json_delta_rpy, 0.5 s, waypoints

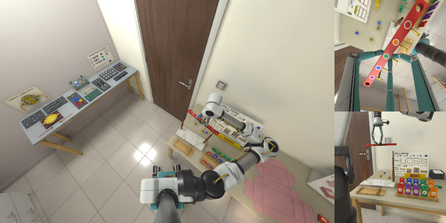R 446 -308 369, 0 0 -100, -69 72 0, 16, tips 0 -28 199, 2 5 199, -9 5 197. Base. Camera 46 -13 1200, 53 -1 -85, -3 -100 -1

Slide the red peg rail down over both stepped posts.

{"arm": {"position": {"x": 7.6, "y": 20.4, "z": -28.5}, "rotation": {"roll": 0.4, "pitch": -0.4, "yaw": 9.1}, "grip": 0.01, "thumb": {"thumb_x": 0.0, "thumb_y": 22.9, "thumb_z": -6.5}, "index": {"index_x": -15.0, "index_y": -24.0, "index_z": -12.0}, "middle": {"middle_x": 11.0, "middle_y": -10.0, "middle_z": -5.0}}, "base": {"forward": 0.0, "left": -0.1, "turn_left": 0.0}}
